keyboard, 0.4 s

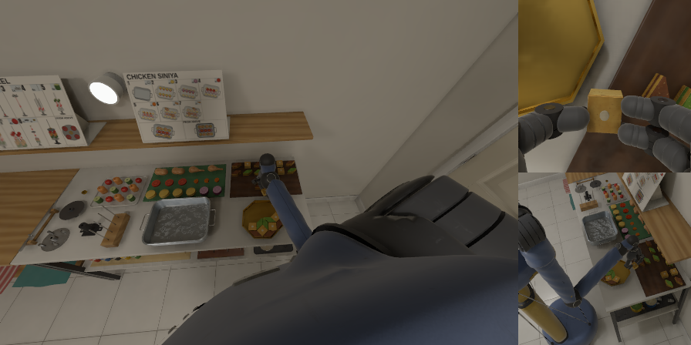R 37 879 555, 0 100 0, -42 0 91, 28, tips 0 -26 158, 15 25 160, -15 25 160. Base. Head -29 52. Camera 949, 0 79 62, 100 0 0

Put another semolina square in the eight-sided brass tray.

> a30 f1 s44 q6 x15
